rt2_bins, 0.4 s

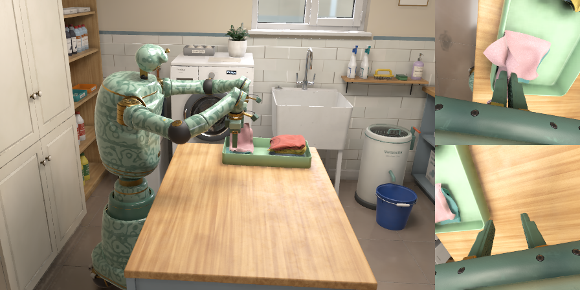R 547 -220 154, 0 16 -99, 0 -99 -16, 44. L 572 101 126, 1 -22 -98, -1 -98 22, 5. Base. Camera 584 -1883 778, -6 93 -36, 100 7 1

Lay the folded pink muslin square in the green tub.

0 125 108 128 126 128 128 153 128 128 128 128 128 128 248 128 128 128
